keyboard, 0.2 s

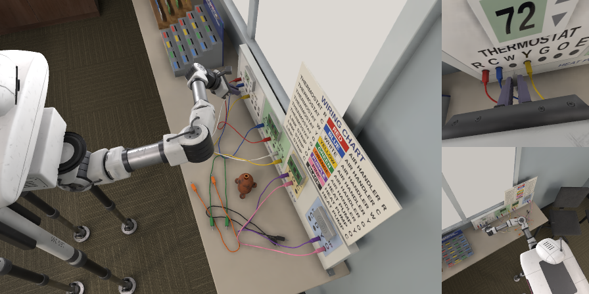R 63 972 877, 70 67 24, 32 0 -95, 11. Base. Camera 1850, 0 85 53, 100 0 0

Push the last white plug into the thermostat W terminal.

> d5 f1 w2 x11
